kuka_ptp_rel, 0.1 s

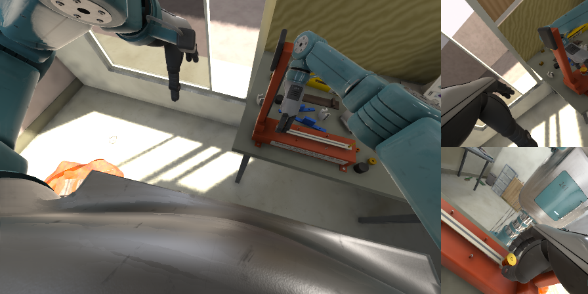R joints 76 3 -75 33 94 -114 -139, 475 -115 886, -9 1 -100, -99 14 9, 32, tips 15 23 124, 24 70 125, 6 70 125. L joints 81 41 -53 142 63 -116 81, 387 158 1107, 0 0 -100, -100 0 0, 96, tips 15 12 123, 21 -106 124, 4 -106 125. Torso joints 325. Base. Camera 121 14 1359, 42 10 -90, 24 -97 0

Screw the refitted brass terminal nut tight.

R: PTP_REL {A1 0.01, A2 -0.07, A3 0.00, A4 -0.10, A5 -0.02, A6 0.00, A7 -0.03}
R: GRIP(29.7)
R: SET_thumb({thumb_x 0.1, thumb_y 1.9, thumb_z 0.2})
R: SET_index({index_x 0.1, index_y -1.7, index_z 0.0})
R: SET_middle({middle_x 0.0, middle_y -2.1, middle_z 0.0})
L: PTP_REL {A1 -0.03, A2 0.06, A3 0.03, A4 0.01, A5 0.00, A6 0.05, A7 -0.04}
